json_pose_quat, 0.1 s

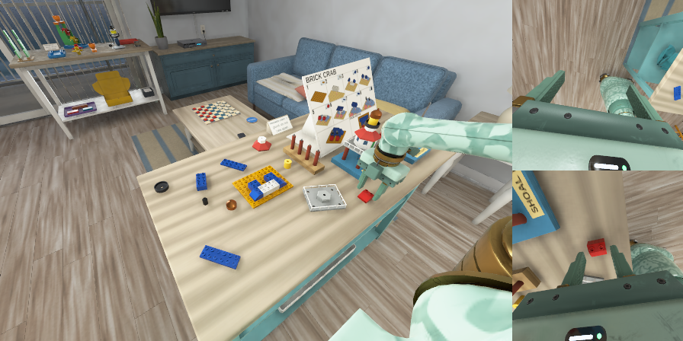R 342 -566 817, 1 0 -100, -100 4 -1, 44. L 533 382 1063, 0 0 -100, 0 -100 0, 110. Base. Camera 179 -47 1279, 62 -41 -67, -56 -83 0
{"right": {"position": [0.342, -0.566, 0.817], "rotation": [0.002, -0.694, 0.720, -0.002], "gripper": 0.044}, "left": {"position": [0.533, 0.382, 1.063], "rotation": [0.001, 1.000, 0.000, 0.000], "gripper": 0.110}, "base": [0.000, 0.000, 0.000]}

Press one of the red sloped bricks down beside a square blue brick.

{"right": {"position": [0.343, -0.566, 0.803], "rotation": [0.000, -0.694, 0.720, -0.002], "gripper": 0.004}}
